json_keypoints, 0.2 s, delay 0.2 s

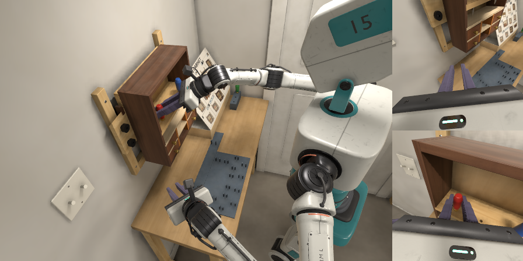R 593 255 462, 69 54 -47, 61 -79 -2, 25. L 416 408 309, 79 -30 -53, -36 -93 0, 22. Base. Camera 13 678 1040, 49 -51 -70, -79 -60 -11
{"right": {"points": [510.2, 189.8, 519.3, 579.7, 272.9, 462.8, 607.0, 237.1, 461.8]}, "left": {"points": [321.1, 444.2, 372.5, 408.9, 388.7, 308.8, 423.9, 428.0, 309.0]}, "base": [0.0, 0.0, 0.000]}

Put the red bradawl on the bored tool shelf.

{"right": {"points": [511.5, 190.1, 516.3, 574.9, 280.5, 459.3, 613.9, 229.6, 458.1]}, "base": [0.1, 0.0, 0.000]}
